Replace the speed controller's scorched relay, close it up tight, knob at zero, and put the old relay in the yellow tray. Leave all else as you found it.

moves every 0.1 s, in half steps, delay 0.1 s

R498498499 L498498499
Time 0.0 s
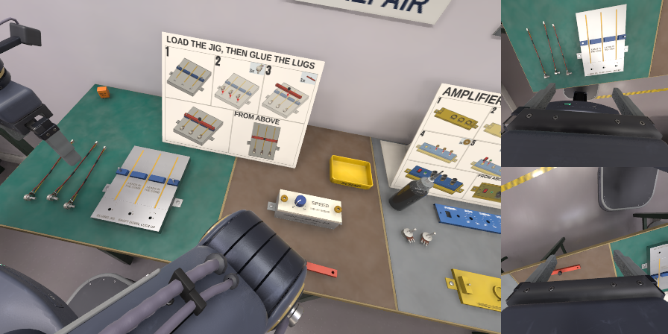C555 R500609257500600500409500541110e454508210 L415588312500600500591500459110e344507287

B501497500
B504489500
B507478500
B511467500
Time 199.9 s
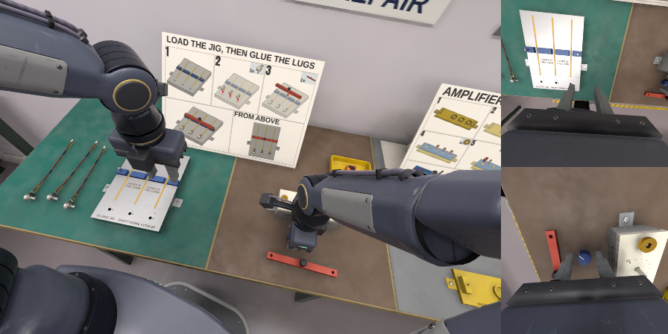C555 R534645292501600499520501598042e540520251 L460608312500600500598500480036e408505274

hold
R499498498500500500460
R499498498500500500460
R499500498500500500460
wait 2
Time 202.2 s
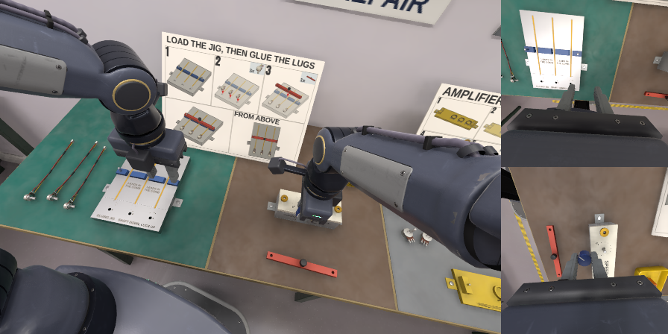C555 R537624304500600499519501598025e538516245 L460608312500600500598500480036e408505274

R507510535
R504516514
R501510502
hold
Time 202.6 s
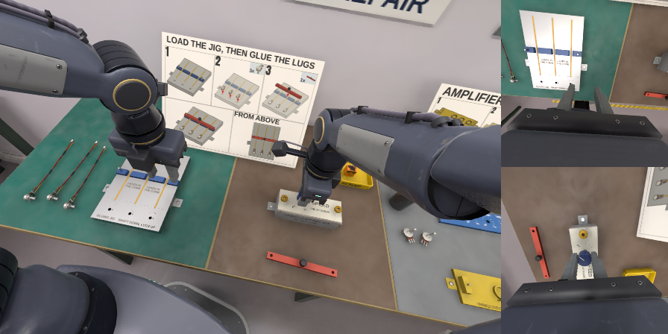C555 R539626310500600499519501598025e539519249 L460608312500600500598500480036e408505274

R499500498
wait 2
R499502498
R499504498502502499500
R499506498
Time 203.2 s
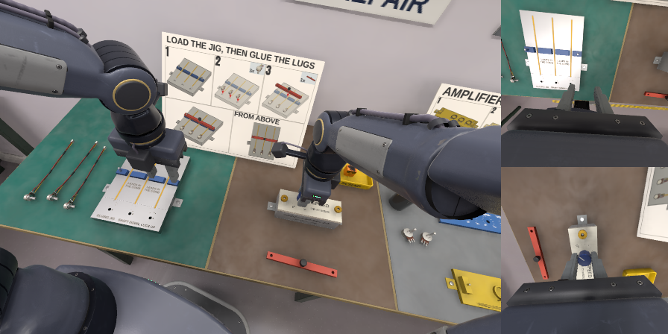C555 R539627310500600500519500598025e539519249 L460608312500600500598500480036e408505274

R499508498
R499510498
R499510498
hold
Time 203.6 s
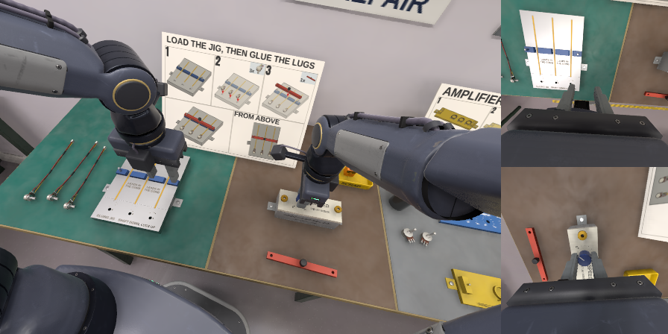C555 R539629310500600500520500598025e539519250 L460608312500600500598500480036e408505274

hold
hold
R499500498
R499502498
R499506498
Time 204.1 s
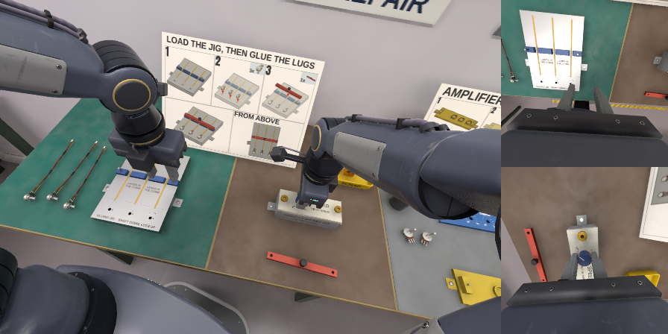C555 R539630310501600500520500598025e539520251 L460608312500600500598500480036e408505274

R499508498
R499508498
R499508498
R499508498
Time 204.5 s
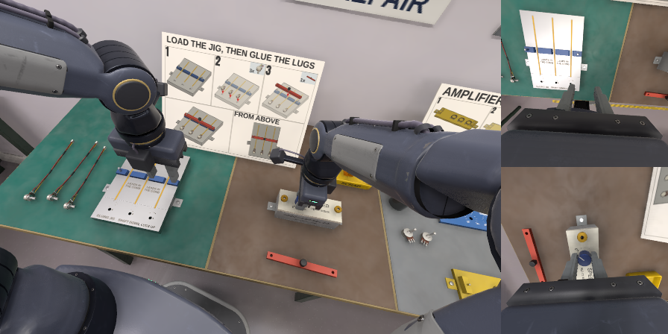C555 R539631310501600500520500598025e539520252 L460608312500600500598500480036e408505274

R499512498
R499516498e509510510
R499520498e509512510
R499520498
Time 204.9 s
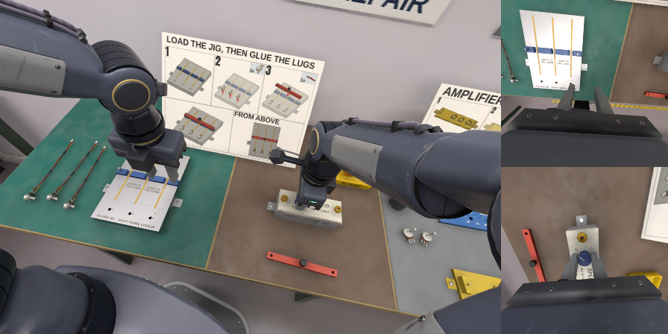C555 R539631310501600500520500598025e540521252 L460608311500600500598500480036e408505274

hold
R499518498
R499514498
R499508498
R499504498
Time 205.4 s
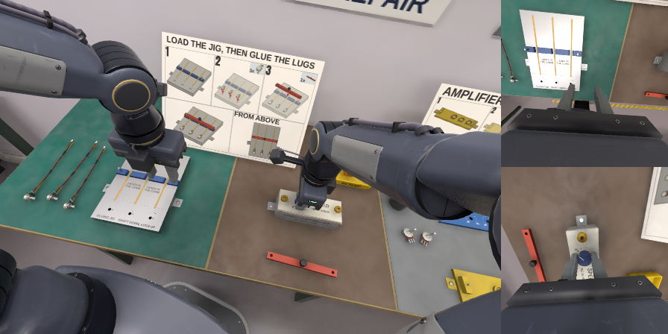C555 R539631310501600500520500598025e540521252 L460608312500600500598500480036e408505274

R499498498
R499496498
hold
R499494498
hold
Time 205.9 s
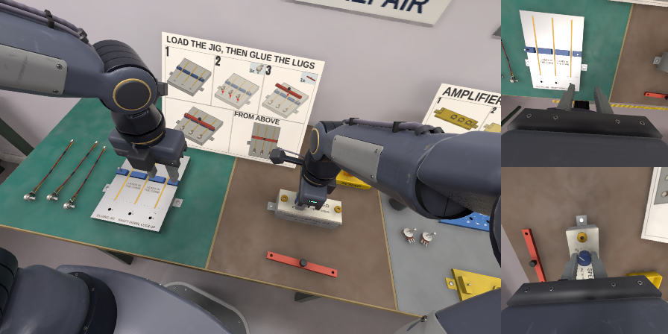C555 R539631310500600500520500598025e540521251 L460608312500600500598500480036e407505274

hold
R499498498
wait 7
R499498498500500500515
hold
hold
hold
hold
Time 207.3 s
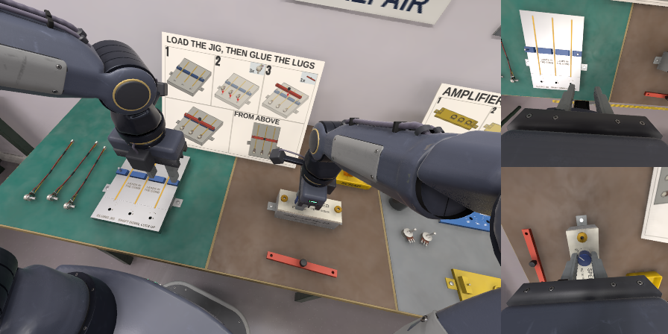C555 R539631310501600500520500598035e540521251 L460608312500600500598500480036e408505274

hold
hold
R499486498
R499470498
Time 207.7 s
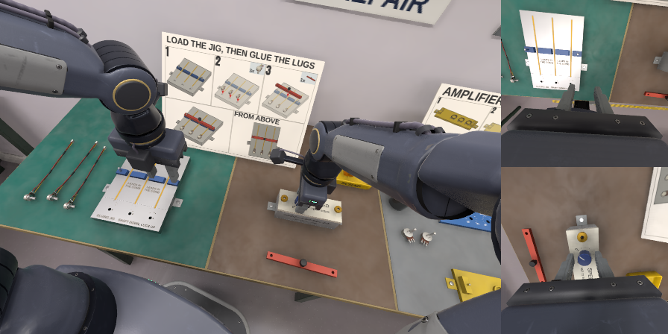C555 R539631310500600500520500598040e540520251 L460608312500600500598500480036e408505274

R496446493
R492428486
R485428460
R477440438
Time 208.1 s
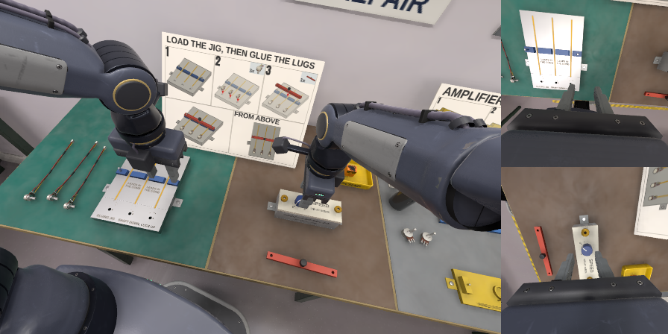C555 R537617307500600500520499598040e538514241 L460608312500600500598500480036e408505274

R473456422
R470470421
R477482436
R485488459
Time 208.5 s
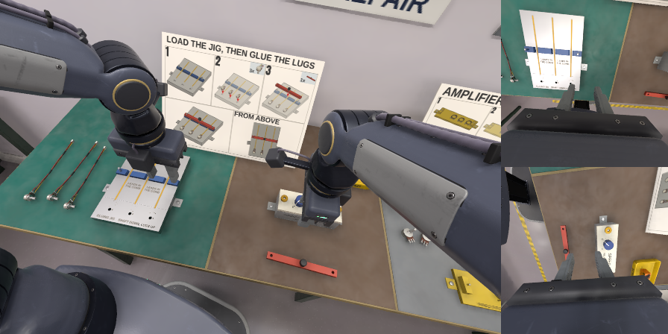C555 R532610292501600501520499598040e535509226 L460608311500600500598500480036e408505274

R492494479
hold
hold
hold
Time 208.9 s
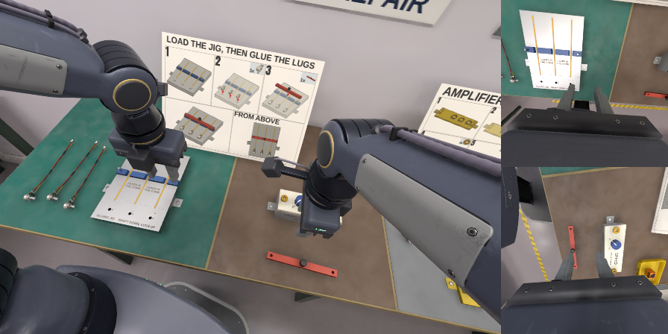C555 R531610289501600500520500598040e535508223 L460608312500600500598500480036e408505274

R499498498
hold
hold
hold
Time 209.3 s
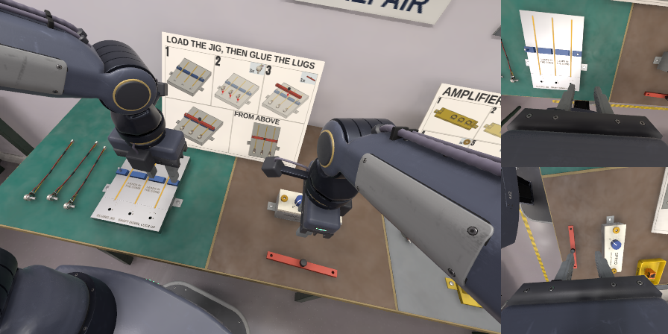C555 R531610289500600500520500598040e535508223 L460608312500600500598500480036e408505274

hold
hold
hold
hold
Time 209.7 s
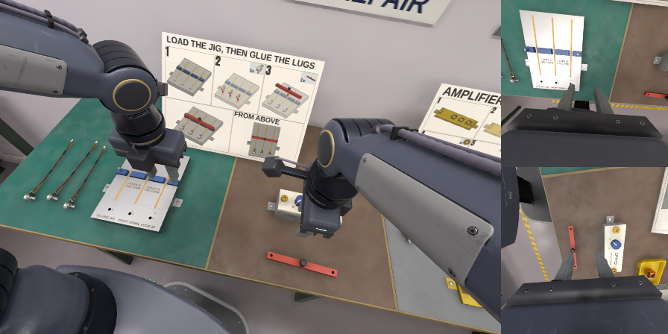C555 R531610289500600500520500598040e535508223 L460608312500600500598500480036e408505274

done
